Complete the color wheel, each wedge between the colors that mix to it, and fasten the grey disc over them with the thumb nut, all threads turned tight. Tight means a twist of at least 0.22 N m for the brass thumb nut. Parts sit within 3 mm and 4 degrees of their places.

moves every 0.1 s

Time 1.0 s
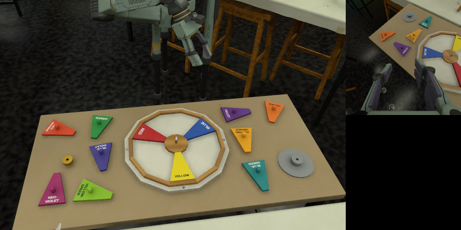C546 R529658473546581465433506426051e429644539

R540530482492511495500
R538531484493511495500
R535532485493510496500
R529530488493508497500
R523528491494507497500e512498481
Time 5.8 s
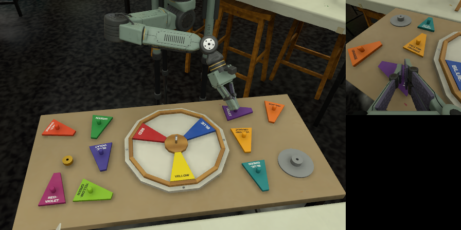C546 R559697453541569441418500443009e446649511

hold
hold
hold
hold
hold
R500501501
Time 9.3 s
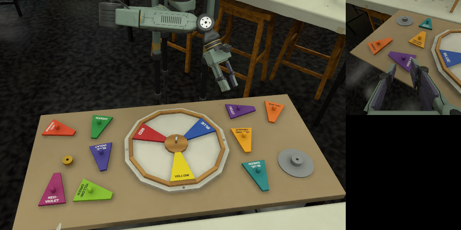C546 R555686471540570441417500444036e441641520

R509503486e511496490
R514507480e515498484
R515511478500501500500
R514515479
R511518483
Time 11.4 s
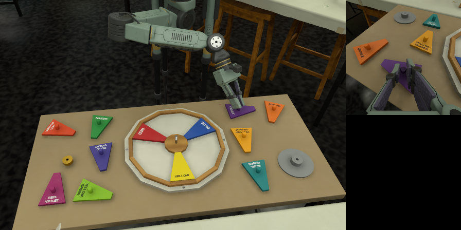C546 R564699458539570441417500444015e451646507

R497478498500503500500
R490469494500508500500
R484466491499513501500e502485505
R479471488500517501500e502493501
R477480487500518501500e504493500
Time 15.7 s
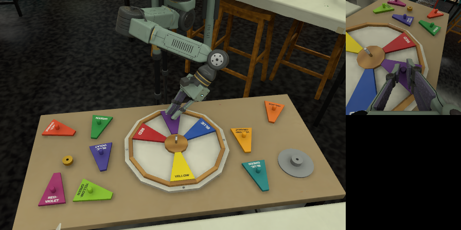C546 R502694439439573469446491584015e461638503

R500502499499500500500
R500502500496500500500
R500504502494500499500
R500505502494500499500
R499504502495500499500
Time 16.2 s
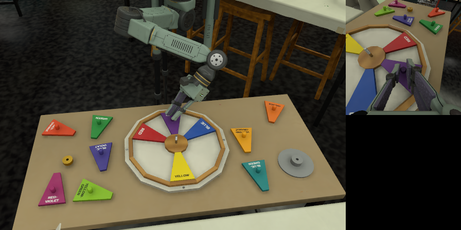C546 R502695440440571463446498584015e459639503

R500503501497500499500
hold
hold
R500500500500500500510
R500499500500500500517
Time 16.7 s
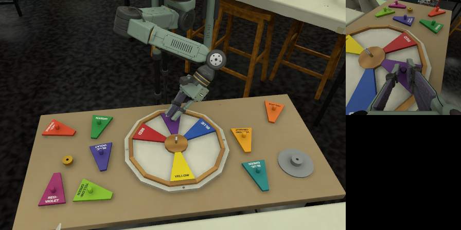C546 R502696440440570461446500584018e458639504

hold
hold
hold
hold
hold
R497491499
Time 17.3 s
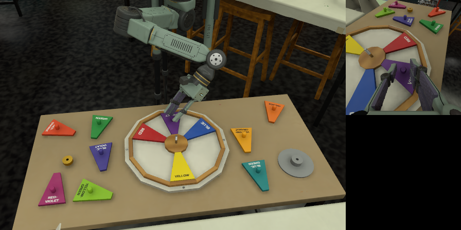C546 R501695440440570461446500584032e458639504

R492482498
R481476496499498501500
R469476493499497502500
R458481491499496502500
R451486490498495502504
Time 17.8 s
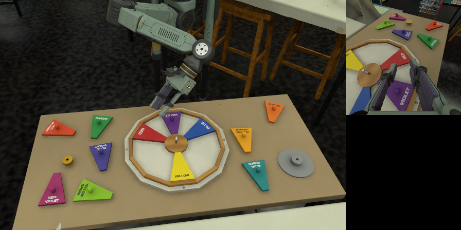C546 R487684436441568458442500581032e451634513

R446493492498494502500
R447498494498494503500e467511532
R446500496498495503500e466521532
R446501498498495502500e469518535
R445500501498495502500
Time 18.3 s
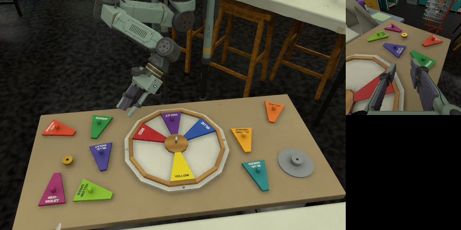C546 R458683434443565450434500575036e435639530

R445499503498494503500
R445500504497494503500
R446500506497494502500
R447500510497494502500
R448500514497494502500
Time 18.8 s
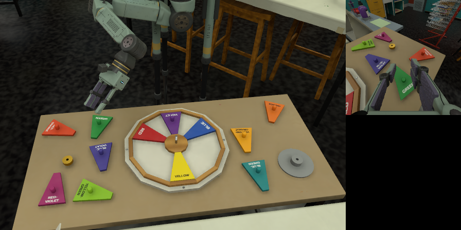C546 R430683438446560441426500568036e424644553

R452503515498494502500
R457505514498495502500e493509537
R461508509498496502500
R466509504498496502500
R473511501498497501500
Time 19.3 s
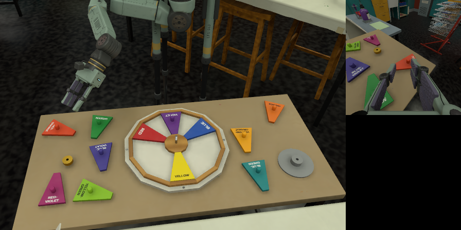C546 R409687443449556435421500561036e420650570

R479513501499498501500
R488511501
R494509501
R498505500
R500502500
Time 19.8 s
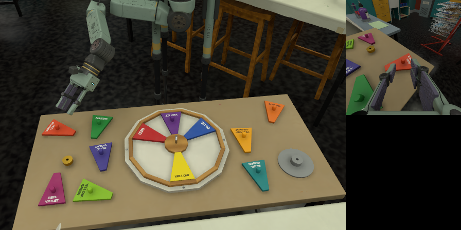C546 R405691443450555434420499560036e419654573

hold
hold
hold
R495501493
R489503485
R486506480e500504484
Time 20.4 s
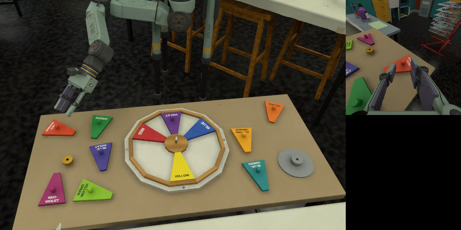C546 R403692441449555434420499560036e419655570

R485509480499499500500e500506485
R487511484
R491513489500500500492
R496511492
R497510496
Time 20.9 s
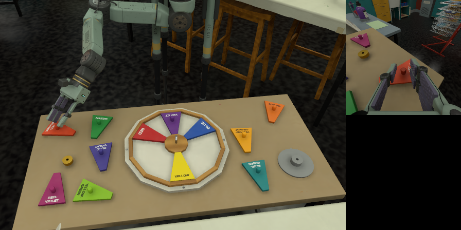C546 R397697433450555433420500560030e419659564

R499506499
hold
hold
R500500500500500500480
hold
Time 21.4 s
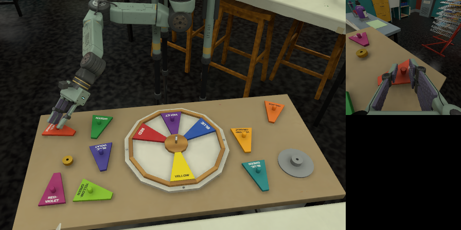C546 R397699432450555433420500560027e419660563

hold
hold
hold
hold
hold
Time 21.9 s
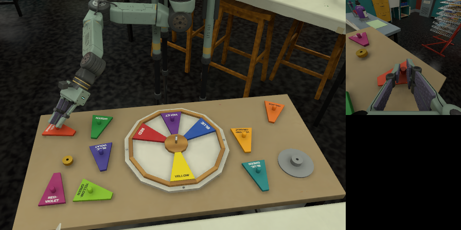C546 R397699432450555433420500560015e419660563

hold
R501490500
R504479499500499500500
R513470497500498501500
R523467494500497501500e504479495
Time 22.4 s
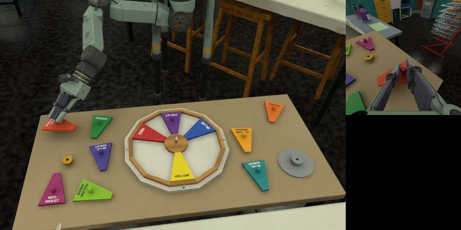C546 R400690432451555432419499558015e419656563

R535470490500495501500e505478492
R544475488500493500500e506480488
R550485487501492500500e505488486
R552493487500492501500e504495485
R554498486500492501500e505497480
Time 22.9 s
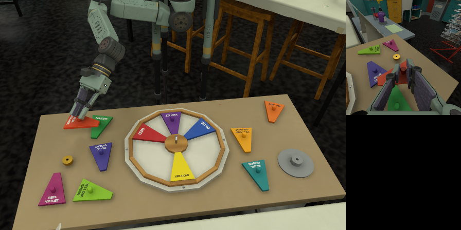C546 R425681425459555427412498548015e422648557

R553500486500492501500e506497478
R554500486500492500500e506496479
R554500486500492500500
R554500486500492500500
R552501486500492501500
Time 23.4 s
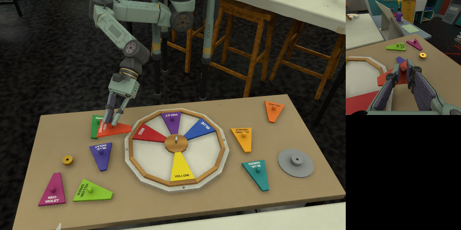C546 R453681418469554422406497535015e426646545

R550503486500492501500
R547506487500493501500e511499475
R541511489500494500500
R533514493500495500500
R524516495500496500500
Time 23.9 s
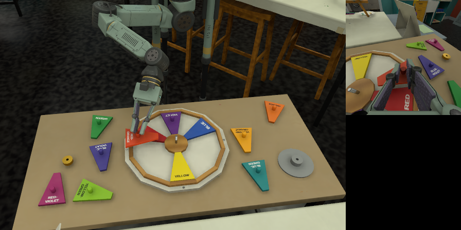C546 R474686412477554419403496524015e431648532

R517516497500497501500
R509514498
R505511499
hold
hold
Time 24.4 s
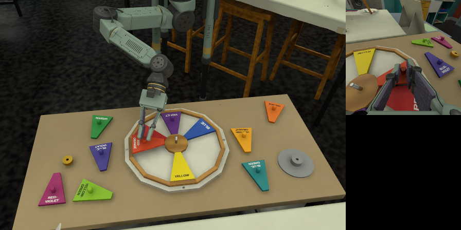C546 R478691411478554419403495522015e432651529

hold
R500500500
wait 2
R500501500500500501500
R500502500
R500503500499500502500
R500504500499500502500
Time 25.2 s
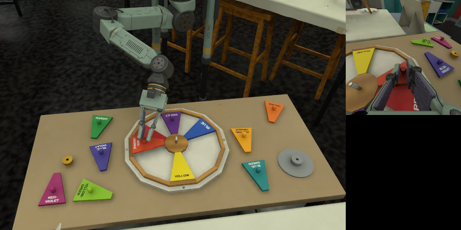C546 R478692411477553418403493523015e432652529

R501505500500500502500
R501505500500500502500
R501504501500500502500
R501503501
R501502500500500499500
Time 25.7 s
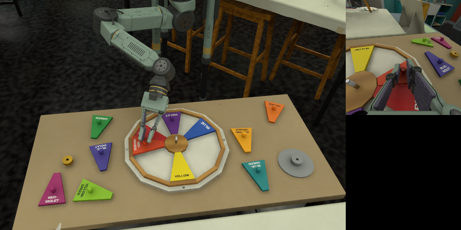C546 R478694411476552418403491523015e432653528

R500503500500500496500
R498504500501500494500e497503504
R497505500501500493500e496502506
R498503500501500495500e497504504
R499502500
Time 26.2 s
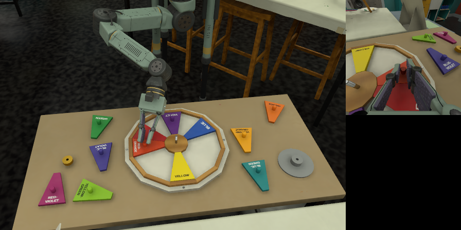C546 R477696411481555419403499522015e431654529

hold
hold
R499500500500500499510
R499499500500500499517
R500499499
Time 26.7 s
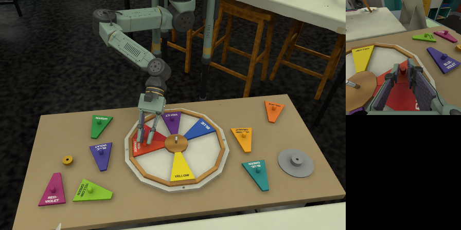C546 R477696411482556419403500522022e430655530

hold
hold
hold
hold
R498489502500499500500
R494479503500497500500
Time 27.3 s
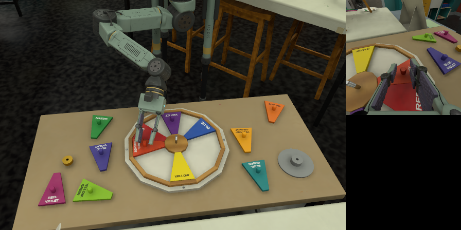C546 R477695411482556419402500522032e430654530

R486473508501491500500
R479476512502486500500e488482535
R473481515502483500500
R470487516502481500504
R468494517503480500500
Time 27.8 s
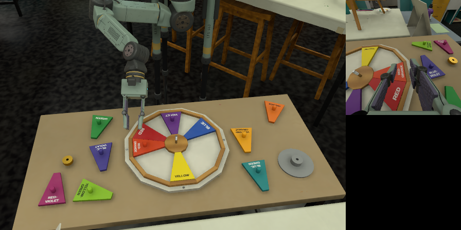C546 R466684417501558419400499498033e424647548

R469498516502480500500
R469500515502480500500
R469500515502480500500
R468501515502479501500
R469501515502479501500
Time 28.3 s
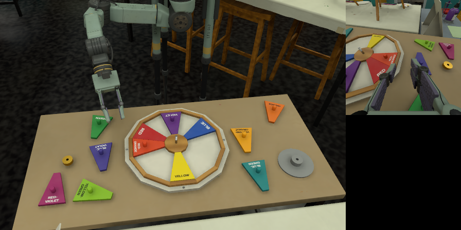C546 R450683426529561426407500463036e420659559

R468501515502479501500
R469501515502480501500
R469502517502480502500
R470503518502480502500
R472504517503480502500
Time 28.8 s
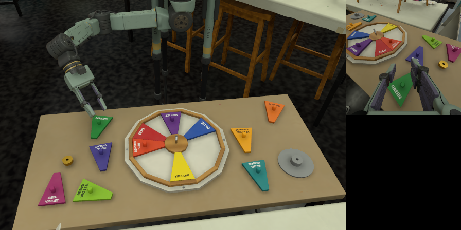C546 R433683435552563443426499433036e420669555

R473506516503481502500
R476508516502484502500
R480509515501486502500
R484510512501488502500
R487512509502490502500
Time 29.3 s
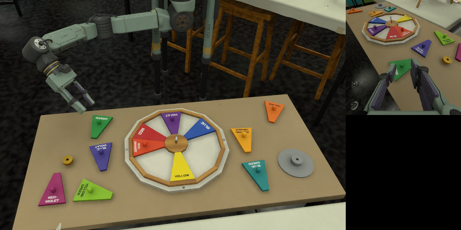C546 R421687443564565460448499415036e422668545

R492513506502494502500
R496511503501497501500
R498507501
hold
R500500500
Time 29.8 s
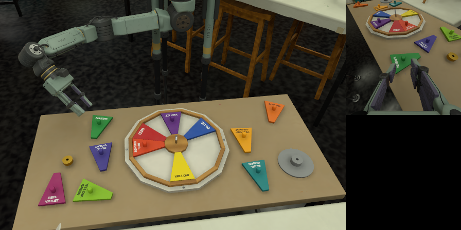C546 R419691444566567465453500412036e423669542

hold
hold
hold
R508501496
R516503492
R522506488
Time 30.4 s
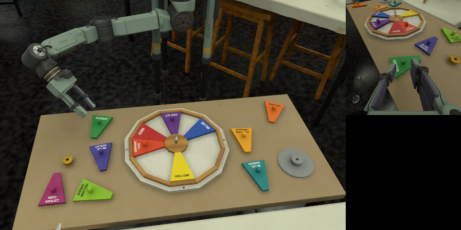C546 R423692442565567465453500412036e423670542

R522509488
R519512490
R513513493500500500492
R508512496
R505510498
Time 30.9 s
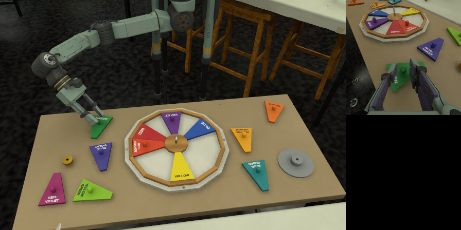C546 R431698438565567465453500412028e424674542

R502505499
R500501500
hold
R500500500500500500479
hold
hold
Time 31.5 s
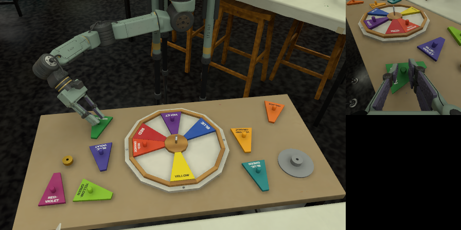C546 R431699438566567465453500412021e424674542

hold
hold
hold
hold
hold
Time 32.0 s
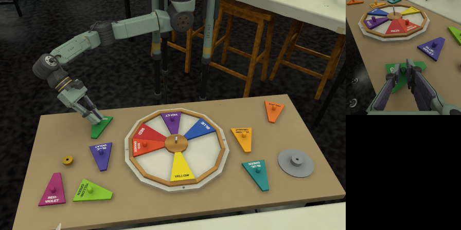C546 R431699438566567465453500412015e424674542

R501490499500501500500
R504478498500502500500
R511468494500506500500
R519465489500511500500
R527470485500515500500
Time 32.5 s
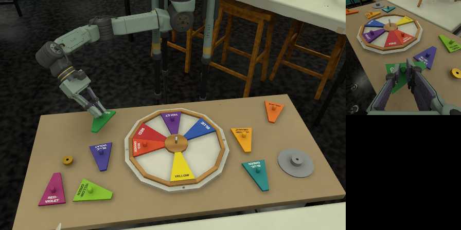C546 R437685434561567458443500418015e423669543

R532478483500518500500
R535488483500519499500
R535496483500520499500
R536500484500520499500
R538500485500520499500
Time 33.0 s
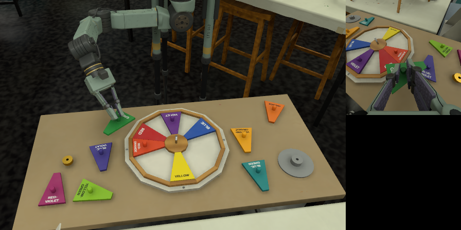C546 R455681425543568440418501442015e421663549

R539500487500520500500e504466501
R539500487500520500500
R538500489500520499500
R539500490500520499500
R538501492500519500500e518466481
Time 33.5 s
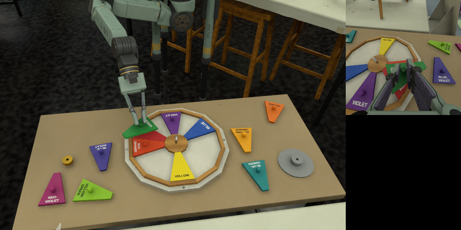C546 R475681419520568429403502475015e426642547

R538500493500519500500e515486474
R538500493500520499500e514501466
R538499492500520499500e517504461
R537500490500520499500e523504456
R536500489500520500500e529505452
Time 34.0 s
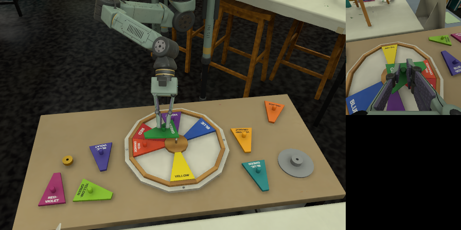C546 R495681415495568427401503510015e435640529

R537500488500520500500e535501452
R536500488500520499500e541497454
R536500488500520499500e545504454
R537500488500520500500e549508455
R536503489500519500500
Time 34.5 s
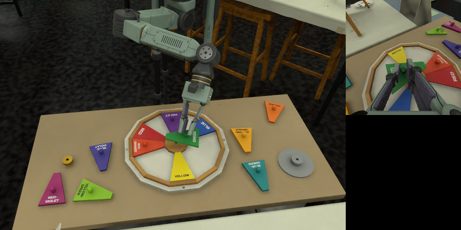C546 R514681408470568433410504544015e457642504

R534505489499518500500
R530509491499516499500
R527512492500514499500
R520515494500511500500
R515516495499508500500e526504490
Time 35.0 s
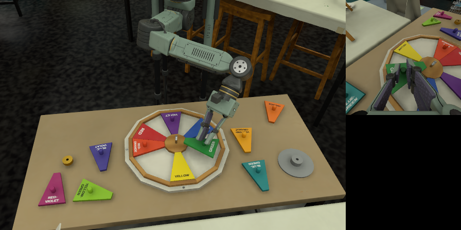C546 R528687404454568443425505566015e480644491

R509515497499505500500e515502495
R505511499
R501506500
hold
hold
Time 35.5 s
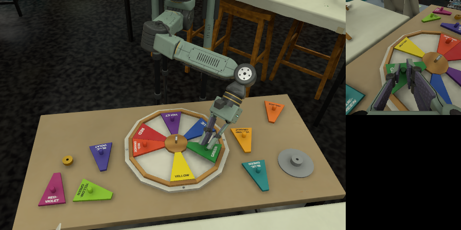C546 R529691403453568444427505568015e484646489

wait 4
R500501500500500499500
hold
R500502500499500498500
R500503500499500498500
R500505500499500498500
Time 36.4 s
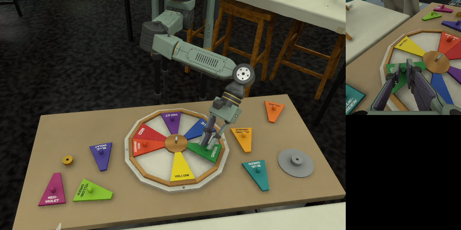C546 R529692403454569443427508568015e483646489

R500505500499500498500
R499504501
R498502501500500499500
R499502500501500501500
R500503500502500504500
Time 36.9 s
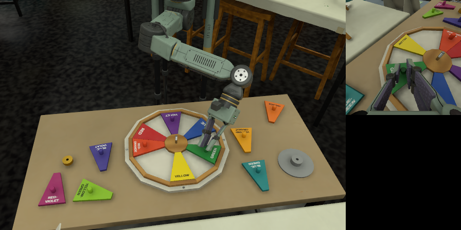C546 R529694403456569443427509568015e482647490

R502504500502500506500
R503505499502500506500
R502504499502500505500
hold
hold
